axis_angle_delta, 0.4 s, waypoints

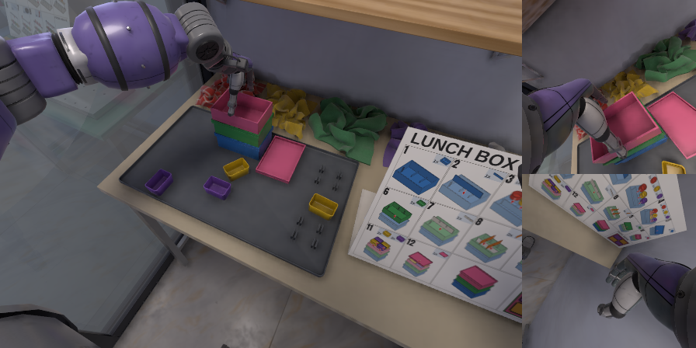R 261 -272 281, -79 -26 -55, 60 -48 -64, 46, tips 15 16 124, 21 78 125, 4 78 125, -12 79 122. L 597 288 170, 0 0 -100, -100 2 0, 66, tips 15 10 124, 16 -99 126, 6 -45 63, -10 -43 56. Base. Head 24 54. Camera 136 30 566, 54 24 -81, 41 -91 0

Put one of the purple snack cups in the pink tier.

right position: 0.0 0.0 0.0; gripper: 4.6; thumb: 0.0 0.0 0.1; index: 0.0 0.0 0.0; middle: 0.0 0.0 0.0; ring: 0.0 0.0 0.0
left position: 0.0 0.0 0.3; rotation: 0.10 0.97 -0.20 0.1; gripper: 6.7; thumb: 0.0 -0.1 0.0; index: -0.1 -0.5 -0.1; middle: 0.0 0.1 1.0; ring: 0.0 0.2 1.0
base: 0.0 0.0 0.0
head: 0.0 -0.1
